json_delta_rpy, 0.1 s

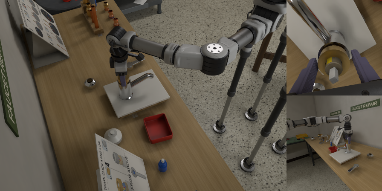R 822 -137 158, -1 1 -100, 37 93 1, 60. Base. Camera 1055 677 1068, -23 -59 -78, -91 41 -4

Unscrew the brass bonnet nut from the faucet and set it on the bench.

{"arm": {"position": {"x": 0.0, "y": 0.3, "z": 0.0}, "rotation": {"roll": 0.0, "pitch": 0.0, "yaw": -1.8}, "grip": 0.19}}
